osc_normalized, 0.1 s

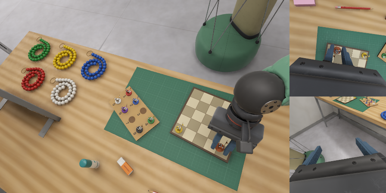R 653 -40 145, -12 85 -52, 98 20 9, 110. L 712 833 73, 36 28 -89, 63 -78 0, 24. Camera 847 858 607, 2 -45 -89, -92 34 -19

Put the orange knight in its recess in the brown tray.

[0.004, 0.002, -0.003, 0.000, 0.000, 0.000, -1.00, 0.091, -0.086, 0.008, 0.003, 0.001, -0.027, 0.59]
